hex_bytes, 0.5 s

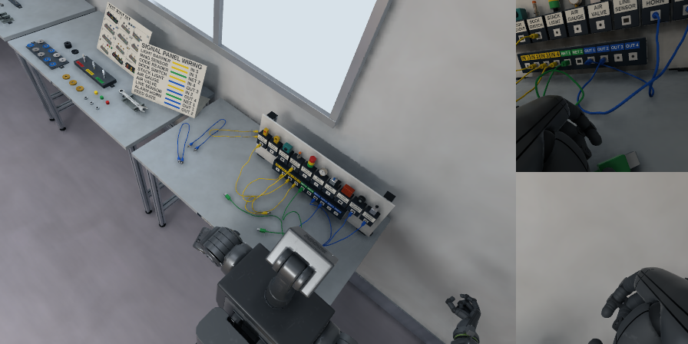R 762 1002 326, -21 26 94, 98 0 22, 14, tips 14 21 90, 15 58 92, 5 36 63, -8 34 55, -18 33 50. L 350 1374 563, 60 79 13, -9 23 -97, 14, tips 14 -20 91, 14 -59 92, 5 -36 62, -8 -34 55, -18 -33 50. Base. Camera 1390, 10 79 60, 99 -13 0

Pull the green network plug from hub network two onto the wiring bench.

8017FD7FD800800800D3F8008008008008008008008008008008008008008008007D181286B800800800D24800800800800800800800800800800800800800800800800800800
